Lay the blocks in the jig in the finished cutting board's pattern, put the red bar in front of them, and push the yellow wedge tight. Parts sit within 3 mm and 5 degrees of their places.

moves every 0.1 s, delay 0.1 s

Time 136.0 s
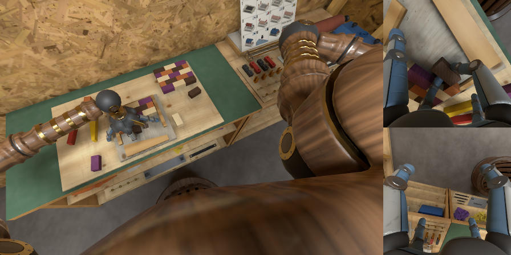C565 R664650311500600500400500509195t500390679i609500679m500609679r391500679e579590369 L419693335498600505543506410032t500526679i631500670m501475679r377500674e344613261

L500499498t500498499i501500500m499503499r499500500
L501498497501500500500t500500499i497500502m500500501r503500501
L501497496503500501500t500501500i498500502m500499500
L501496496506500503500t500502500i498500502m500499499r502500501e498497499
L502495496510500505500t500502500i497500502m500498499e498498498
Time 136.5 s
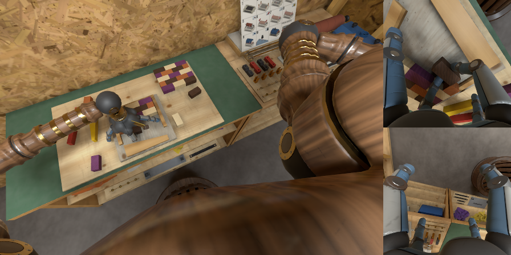C565 R664650311500600500400500509195t500390679i609500679m500609679r391500679e579590369 L419692335496600508543509410034t500527679i632500669m501473680r378500674e344614260

L504495496514500507500t500503500i498500502m500497500e498502495
L502495500515500507500t500506500i506500496m500493500r491500495e500503496
L499496507514500506500t500505500i510500492m499495500r485500491e501502499
L494499513511500505500i511500492r482500488e501501501
L490501517509500504500r487500490e501500502
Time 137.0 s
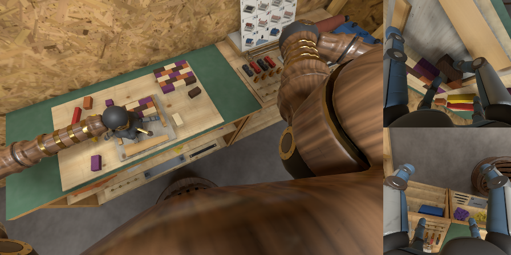C565 R664650312500600500400500509195t500390679i609500679m500609679r391500679e579590369 L419690337485594531540535415047t500534679i634500668m501467679r366500667e343613259

L490501516507500503500r491500493e500499501
L493501509i505500496
L496500503i505500496r497500497
L498500500501500500500i505500496
Li504500496
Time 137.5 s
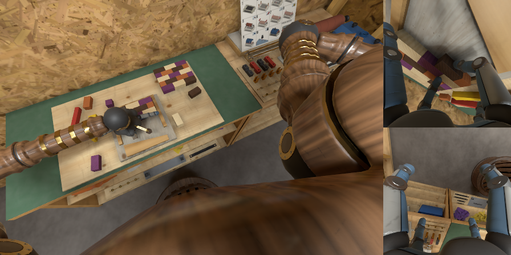C565 R664650311500600500400500509195t500390679i609500679m500609679r391500679e579590369 L416690343482590538539543418048t500535679i643500661m500467679r355500658e343613259

Lt500499500
Lt500499499
L501499497t500498499
L502498493
L501489493500499500500t500499500
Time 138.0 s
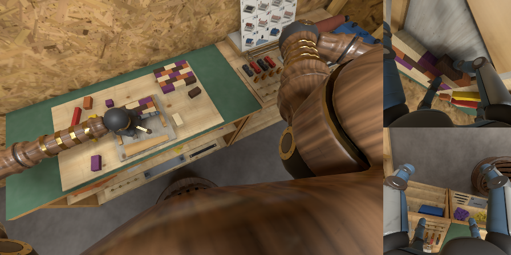C565 R664650311500600500400500509195t500390679i609500679m500609679r391500679e579590369 L416690343482590539539543418047t500533679i646500657m500467679r354500657e343613258

L498472497500498499500e495490503
L485467506499493496500t500501501
L465477518497483491500t500501500
L451489525496476487500e496503482
L446495527496474487500e498505486
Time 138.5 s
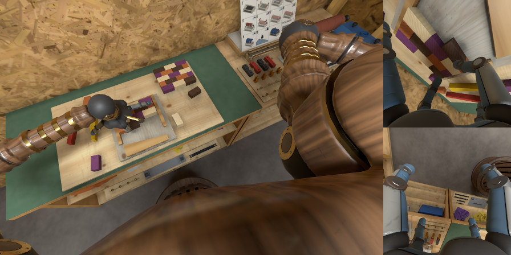C565 R664650312500600500400500509195t500390679i609500679m500609679r391500679e579590369 L406679347484593533557536426048t500534679i646500657m500467679r354500657e340611255

L446497527496473488500e501505494
L447499527496473489500e504505502
L448499527495473491500e505503510
L448499527495473492500e506500517
L447500528494472492500e506496522
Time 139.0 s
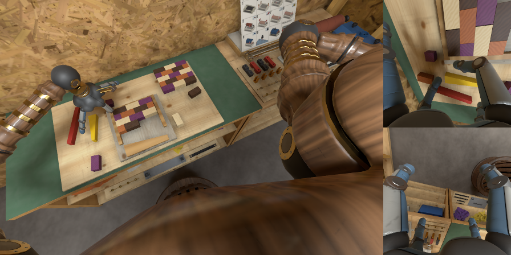C565 R664650311500600500400500509195t500390679i609500679m500609679r391500679e579590369 L378678361492598517592514463048t500534679i646500657m500467679r354500657e341613253

L446500527494472493500e507493527
L448505526494473495500e509492530
L451511525494474496500e512491534
L460519520495479497500e513494532
L475528512497487499500e513501523
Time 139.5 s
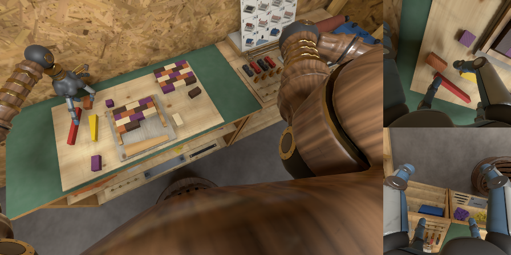C565 R664650311500600500400500509195t500390679i609500679m500609679r391500679e579590369 L351682375500600502599500512048t500534679i646500657m500467679r354500657e345610267

L488527505499494501500
L496515501
L498504499
L500500498
hold
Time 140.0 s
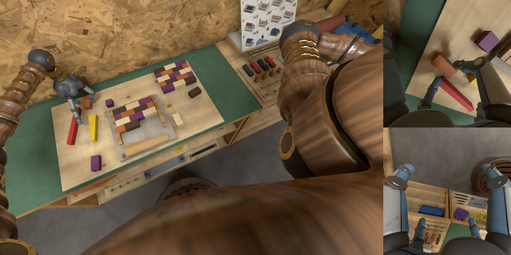C565 R664650311500600500400500509195t500390679i609500679m500609679r391500679e579590369 L346691378500600499598500520048t500534679i646500657m500467679r354500657e349610274

hold
hold
L499510499500502500500
L499519498501504500500
L500515498
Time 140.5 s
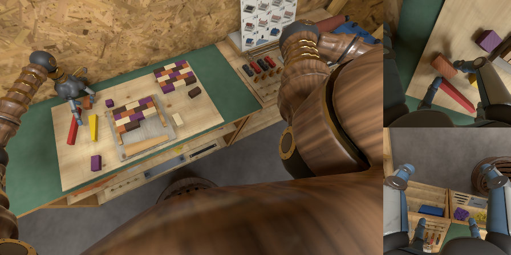C565 R664650311500600500400500509195t500390679i609500679m500609679r391500679e579590369 L346694378500600500598500518048t500534679i646500657m500467679r354500657e349611274

L499506499
hold
hold
hold
L500500498t500495500m500506500
L500501498t500489500m500512500
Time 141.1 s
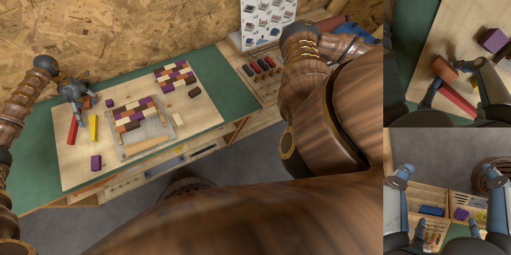C565 R664650311500600500400500509195t500390679i609500679m500609679r391500679e579590369 L346697378500600500599500517047t500534679i646500657m500467679r354500657e350613273

Lt500488500m500513499
L500500499t500489500m500507499
Lt500498498m500505497
Lt500494495i495500504m500513493r504500503
Lt500490493i492500506m500520489r507500506
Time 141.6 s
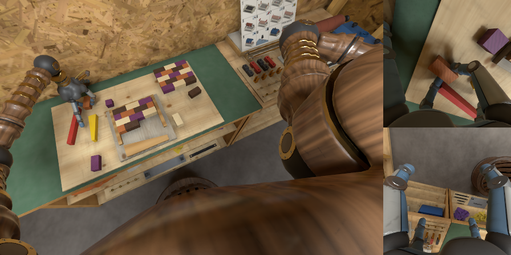C565 R664650311500600500400500509195t500390679i609500679m500609679r391500679e579590369 L346697378500600500599500517032t500525680i646500657m500474680r354500658e350613273

L500496499t500488493i492500506m500519490r508500506
L500479498t500488494i492500506r508500506
L503462497500502500500i492500506r508500506e491484501
L518457491500508500500i492500505r508500505e488484496
L535463485499514500500i492500505r508500505e490490492
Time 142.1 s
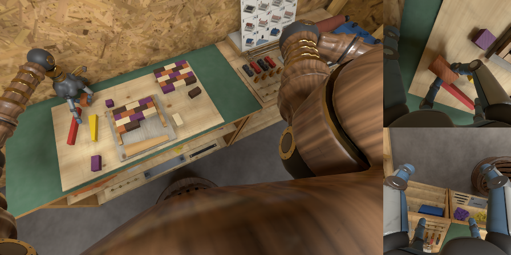C565 R664650311500600500400500509195t500390679i609500679m500609679r391500679e580590369 L347687377500600501599500514030t500525678i633500667m500475679r366500667e348611272

L547476480499519500500i492500505r508500505
L553488478499523499500i493500504r507500504
L557497476499524499500i493500504r507500504e501507494
L557500476499523499500i493500504r507500504e502506497
L557501476499523499500e503505500
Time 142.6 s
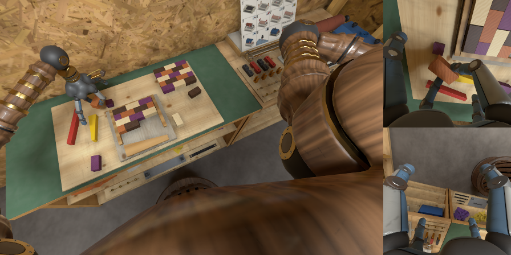C565 R664650311500600500400500509195t500390679i609500679m500609679r391500679e579590369 L374678366499600501597501476030t500525678i622500673m500475679r377500673e345610266

L557500476499524499500i494500503r506500503e504505503
L557500476499524499500e506504506
L557500476499524499500e507503509
L557500476499524499500e509503513
L557501476499524499500e510503515
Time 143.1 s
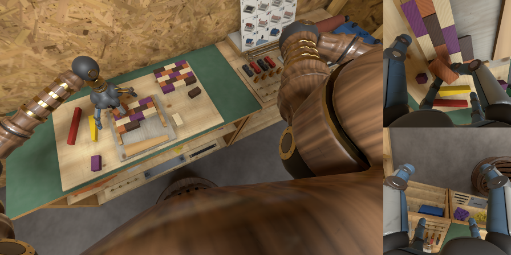C565 R664650311500600500400500509195t500390679i609500679m500609679r391500679e579590369 L405678354499600500577501436030t500525678i616500677m500475679r384500677e346613267

L556501476500523499500e512502518
L554503477500522499500e513503519
L544508481499519499500e514505517
L532512486499514499500e513506512
L517510492500507499500e508504506
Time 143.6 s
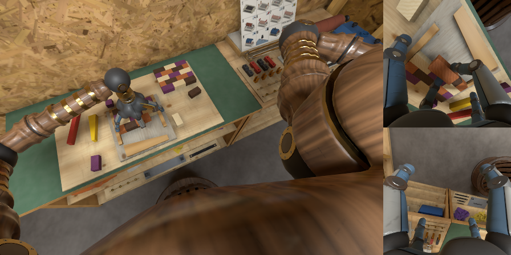C565 R664650311500600500400500509195t500390679i609500679m500609679r391500679e579590369 L432681344499600500546500411030t500525678i616500677m500475679r384500677e352614276

L505505496
hold
hold
hold
hold
L497511498503500501500t500490495m500515493
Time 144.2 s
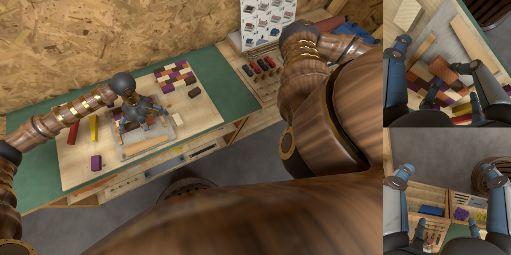C565 R664650311500600500400500509195t500390679i609500679m500609679r391500679e579590369 L435683342500600500543500410030t500525678i616500677m500475679r384500677e354615277

L495522497505500502500t500492496m500512494
L495522497504500502500t500493497m500510496
L496516498t500494497m500509496
L497509498t500495498i501500499m500508497r499500500
L497504498i503500499r497500499
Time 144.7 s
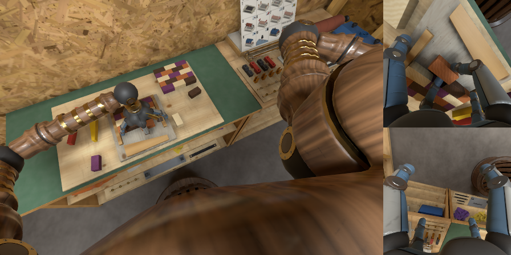C565 R664650311500600500400500509195t500390679i609500679m500609679r391500679e579590369 L433692342498600505543505410031t500526679i616500677m500475679r384500677e354619273

Li505500498m500507497r495500498
Lt500495498i506500497m499507497r495500497
Li506500497r494500497
Li505500497m498506497r495500497
L499499498t500497498i503500499m498505498r497500499
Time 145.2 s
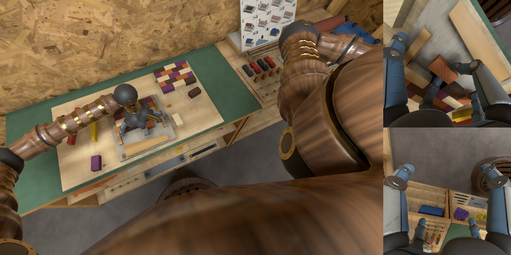C565 R664650311500600500400500509195t500390679i609500679m500609679r391500679e579590369 L433693342498600505543505410032t500526679i622500674m501475679r378500674e354619272

L500498498501500500500t500499499i499500501m499502499r501500501
L501497497502500501500t500501500i497500502m500499500r504500502
L501496496504500502500t500501500
L502496496507500503500t500502500i498500501m500498500e498498501
L506495497512500506500t500502500m500498500e499498502
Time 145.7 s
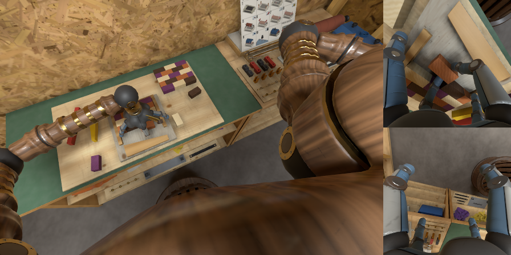C565 R664650311500600500400500509195t500390679i609500679m500609679r391500679e579590369 L433692341496600508543509410035t500527679i622500674m501473680r379500675e353619272

L508495500516500508500t500505500i504500498m500494500r495500497e503501504
L506495506515500507500t500505500i514500491m499494499r485500491e505501506
L502497512512500505500i516500490r481500488e504500506
L494500517510500504500i515500489r483500488e502498505
L490502518508500504500i511500491r489500492
